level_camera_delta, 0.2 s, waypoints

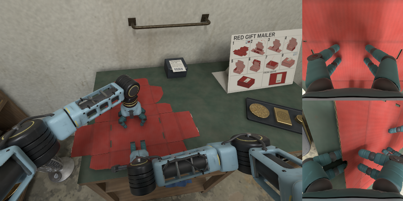R -45 588 228, -10 83 54, -14 -55 82, 22, tips 19 -19 109, 19 19 109, -19 19 109, -19 -19 109. L -83 576 387, 0 100 0, 99 0 16, 58, tips 19 37 131, 19 -38 131, -19 -37 131, -19 37 131. Base. Camera 593, 0 74 67, 100 0 0

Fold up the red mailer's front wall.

R498482510501500500501t500500501i500500500m500500500r500500500 L500512498501500499498t501500501i500502500m500501501r500500500 B500500500
